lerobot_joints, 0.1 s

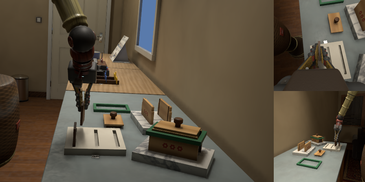R joints 36 22 20 105 31 52 -145, 469 -178 126, 4 47 -88, 100 -8 0, 7. Torso joints 281. Camera 501 -1336 439, 13 97 -21, 99 -12 8
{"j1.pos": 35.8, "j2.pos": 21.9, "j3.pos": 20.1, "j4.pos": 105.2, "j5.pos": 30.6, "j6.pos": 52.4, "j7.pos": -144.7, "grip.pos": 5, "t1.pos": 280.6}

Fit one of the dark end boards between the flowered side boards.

{"j1.pos": 33.1, "j2.pos": 20.3, "j3.pos": 19.0, "j4.pos": 104.8, "j5.pos": 35.3, "j6.pos": 51.0, "j7.pos": -135.4, "grip.pos": 0, "t1.pos": 280.6}
